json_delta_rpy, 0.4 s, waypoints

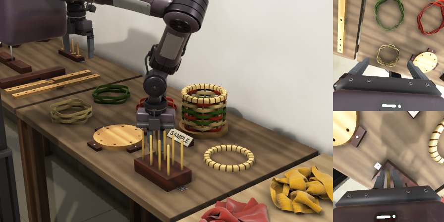R 333 -234 66, 0 0 -100, 71 -70 0, 22. L 373 284 237, 0 0 -100, 26 -97 0, 110. Base. Camera -565 -1444 821, 56 73 -39, 79 -61 -1

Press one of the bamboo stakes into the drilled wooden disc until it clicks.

{"right": {"position": {"x": 0.1, "y": 0.4, "z": -0.2}, "grip": 0.00}, "left": {"position": {"x": 0.0, "y": -0.1, "z": 0.0}}}
